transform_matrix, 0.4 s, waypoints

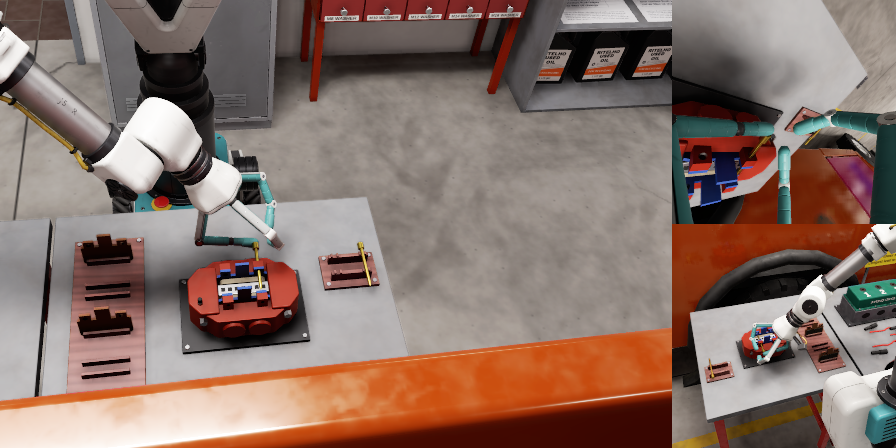R 500 153 65, 10 57 -81, -9 82 56, 27, tips 0 -20 168, 17 9 168, -17 10 167. Camera 1238 41 1027, -62 18 -77, 16 98 10
matrix: -0.990 -0.090 0.104 0.500 -0.015 0.821 0.571 0.153 -0.137 0.564 -0.814 0.065; gripper: 0.027; thumb: 0.000 -0.020 0.168; index: 0.017 0.009 0.168; middle: -0.017 0.010 0.167

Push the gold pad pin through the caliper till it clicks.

matrix: -0.988 -0.102 0.119 0.534 -0.016 0.819 0.573 0.153 -0.156 0.564 -0.811 0.067; gripper: 0.026; thumb: 0.000 -0.019 0.167
